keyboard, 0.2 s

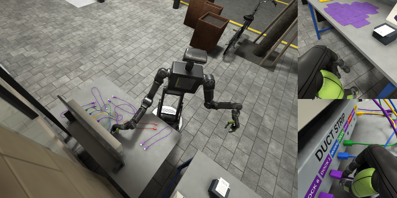R -246 1251 451, -50 66 -55, -75 -1 67, 0, tips 15 38 124, 16 57 126, 7 43 74, -10 40 66, -21 39 60. L 810 1130 479, -51 80 -33, -55 -1 83, 18, tips 15 -23 124, 15 -70 125, 6 -43 74, -10 -41 66, -22 -39 60. Base. Camera 1310, 6 82 57, 100 -8 0

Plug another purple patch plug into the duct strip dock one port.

R> a2 f1 w2
